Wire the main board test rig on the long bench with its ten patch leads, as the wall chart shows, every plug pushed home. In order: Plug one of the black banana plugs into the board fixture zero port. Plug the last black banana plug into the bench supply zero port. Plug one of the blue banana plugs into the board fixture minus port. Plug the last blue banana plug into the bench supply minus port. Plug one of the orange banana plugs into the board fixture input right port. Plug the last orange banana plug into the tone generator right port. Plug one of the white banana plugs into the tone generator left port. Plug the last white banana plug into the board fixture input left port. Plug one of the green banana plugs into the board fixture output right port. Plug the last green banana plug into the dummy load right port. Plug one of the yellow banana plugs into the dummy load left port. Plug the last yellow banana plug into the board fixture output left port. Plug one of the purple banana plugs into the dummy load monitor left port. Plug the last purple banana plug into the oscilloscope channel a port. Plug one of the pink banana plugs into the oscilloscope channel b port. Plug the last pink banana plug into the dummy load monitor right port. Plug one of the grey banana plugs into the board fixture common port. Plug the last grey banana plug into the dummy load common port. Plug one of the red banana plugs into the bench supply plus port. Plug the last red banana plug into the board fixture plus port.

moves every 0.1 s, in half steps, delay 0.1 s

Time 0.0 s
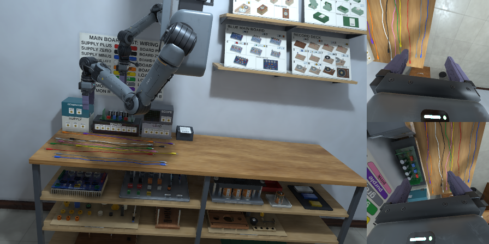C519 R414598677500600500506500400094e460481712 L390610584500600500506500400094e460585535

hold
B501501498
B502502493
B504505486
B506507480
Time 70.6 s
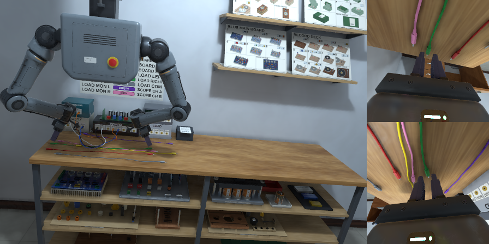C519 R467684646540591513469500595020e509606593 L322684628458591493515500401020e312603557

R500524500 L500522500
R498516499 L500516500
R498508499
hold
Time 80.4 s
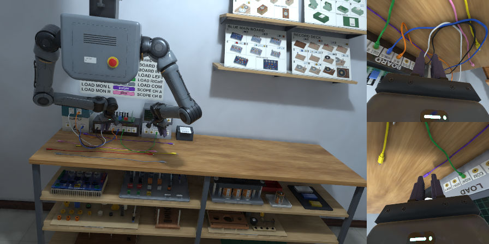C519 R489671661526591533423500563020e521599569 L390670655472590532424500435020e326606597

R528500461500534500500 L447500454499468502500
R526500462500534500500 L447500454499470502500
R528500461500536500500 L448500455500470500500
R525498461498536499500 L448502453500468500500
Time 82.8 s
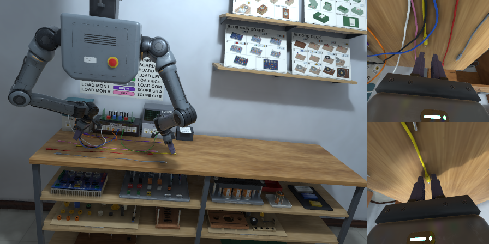C519 R507688636542591501497500600020e514601561 L358676626458591506487500401020e308602576

hold
R500502500
R500502500500500500480
hold
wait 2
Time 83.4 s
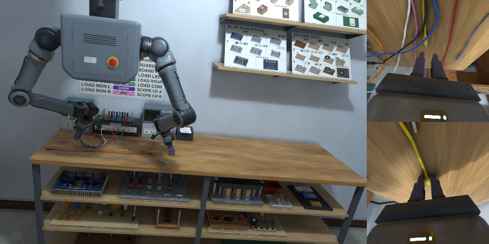C519 R507689636542591501497500600020e513602562 L358676626458591506487500401020e308602576

hold
hold
hold
hold
R497480498 L500492500
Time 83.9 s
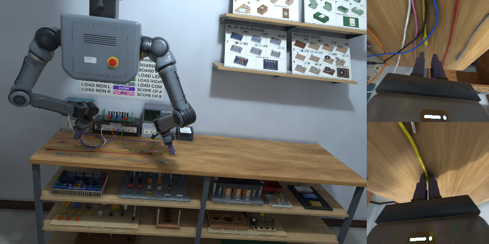C519 R507689637542591501497500600010e513602562 L358676626458591506487500401020e308602576

R499460494500502500500 L506486499
R517446485500506500500 L527476501500498500500
R537446468500510500500 L553472503
R561460453500510500500 L579480505
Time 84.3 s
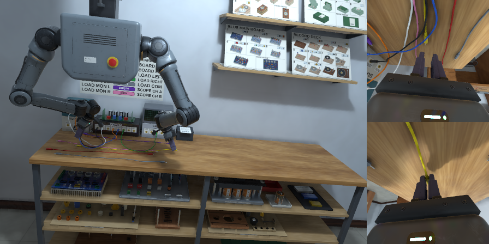C519 R509680634542591500500500600010e517599560 L362672626458591505488500401020e309602578

R579478447500510500500 L592492505499498502500
R585488442498510499500 L594498506
R585494442500510497500e452488425 L591498507
R587496443501510498500e439494435 L589500505
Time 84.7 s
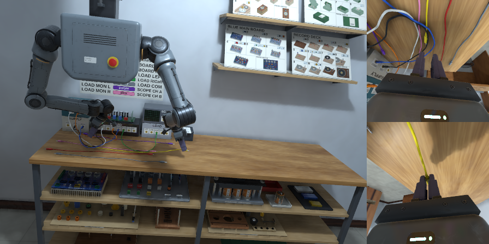C519 R525676622542591496508500600010e512595543 L381670627457590505489500401020e322607587

R588498441501510498500e422502450 L588502504501498498500
R586500440501510498500e418510469 L586500506
R585500442500508500500e425514486 L584502506500498500500
R584500443500508500500e439516501 L585506505
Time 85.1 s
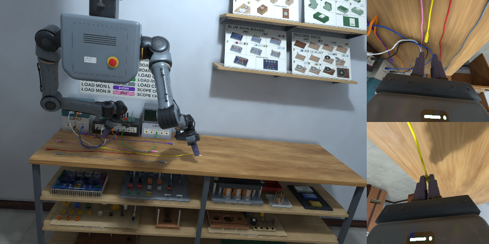C519 R544675609542591494515500599010e495596532 L401670628457590504490500401020e339610593

R576500447500510500500e453516509 L579510505
R541502466e477510507 L553522503
R511500486e493502500 L524532501
Re500498497 L506524499
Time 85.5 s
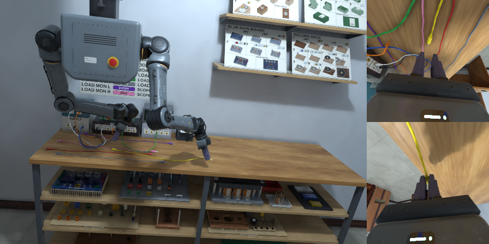C519 R557675599541591492520500598010e484599533 L415674629457590504490500400020e355610595

hold
L502500501
hold
R500500500500502500500 L500500500498498499497
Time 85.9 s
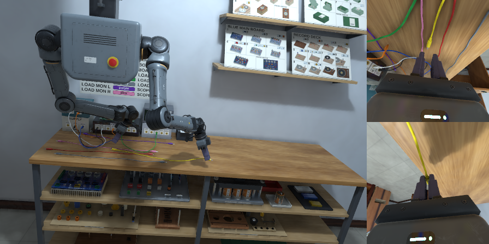C519 R557675599541591492520500598010e484599533 L415676629457590504490500400020e357610594

L500510500498500499500
L502524501500504500500
L503536500501506498500
L503542500
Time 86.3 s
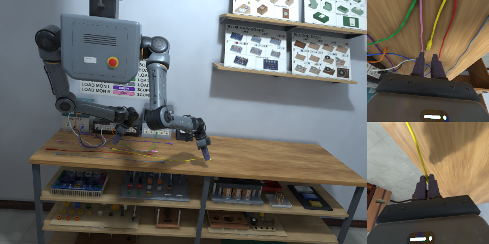C519 R557675599541591491521500598010e485599533 L415679629458590504489500401017e357610594

L501540498500504500500
L500534500
L500526500
L500518500
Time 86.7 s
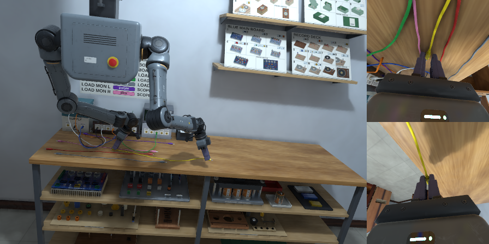C519 R557675599541591491521500598010e485599533 L416688629458590505487500401017e360611592

L500510500501500498497
L500504500
hold
hold
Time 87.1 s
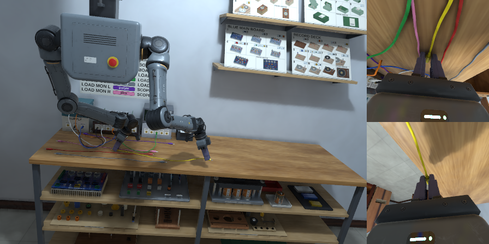C519 R557675599541591491521500598010e485599533 L416689629458591506487500401017e361611592

L499502502500500500485
hold
hold
R500500500 L498502499
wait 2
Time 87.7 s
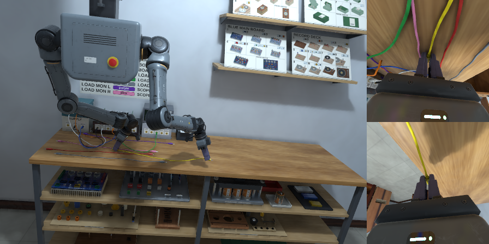C519 R557675599541591491521500598010e485599533 L416689629459591506487500401010e361611592

R500496500500492500500 L500482500
R499490502500484500500 L502464501500504500500
R487476510500476500500 L506452505500514500500
R475462523500470500500 L505450509499522502500
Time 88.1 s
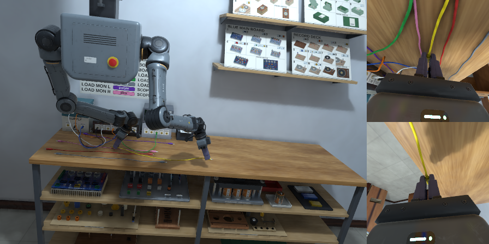C519 R556674600542591495513500599010e484599532 L416684629459591507484500401010e359611592

R452466539500466500500 L501464518499526502500
R434476553500464500500 L495482526500526500500
R428480558500464500500 L492490527500526500500
R428482558500464500500 L492490527500528500500
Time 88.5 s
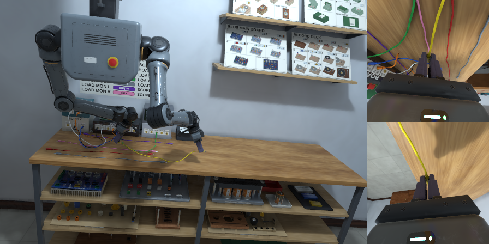C519 R545667609542591505487500599010e485594527 L416677634461591515465500406010e355610596

R425484558500466500500 L494490528500528500500
R425484558500466500500 L491492528500526500500
R425486558500464500500 L492490527500526500500
R422490559500464500500 L494490528500528500500
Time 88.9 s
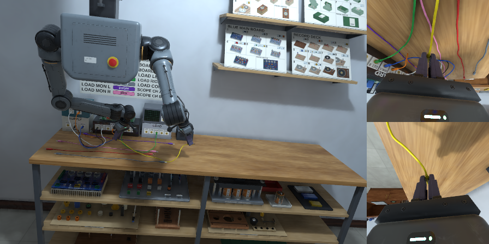C519 R529663622540590517461500592010e500589526 L414675640464591522446500416010e350609599

R423494557500466503500 L494492528500526500500
R422494559500464503500 L492492527500526500500
R419498559500464500500e560506566 L489492527500528500500
R422500559500464500500e555508573 L492492530500528500500
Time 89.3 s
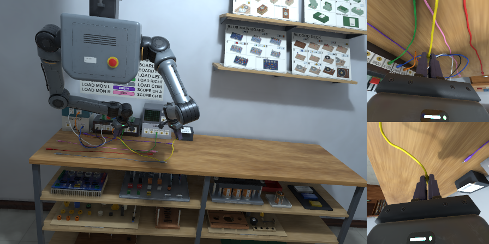C519 R511662635533591527437500578010e515588535 L413673645470591529430500429010e346608601

R425502558500464500500e527518566 L495490529500526500500
R421506558499466502500e504528561 L493492525498526499500
R419510556499466502500e493532558 L491492525498528499500
R423512557500464500500 L492492527501528498500
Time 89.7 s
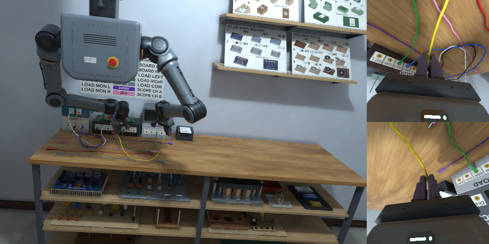C519 R495663648525591534419501559010e524591551 L411672652477591535417500445010e341607602

R422516556502464501500 L495492526501526498500
R423520554500464503500 L493492525500526500500
R424524553499464502500 L493492525500526500500
R424526553500464500500 L493492525500526500500
